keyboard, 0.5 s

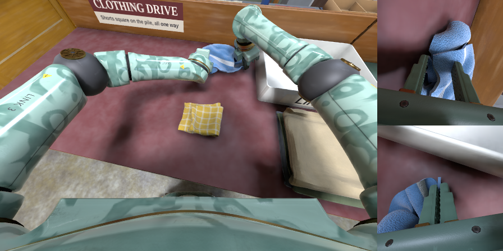R 268 388 522, 39 90 20, 34 6 -94, 3. L 67 370 514, 19 51 84, 12 -86 50, 36. Base. Head 0 62. Camera 405, 0 88 47, 100 0 0

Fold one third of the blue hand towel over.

R> x1 L> d2 w8 i2
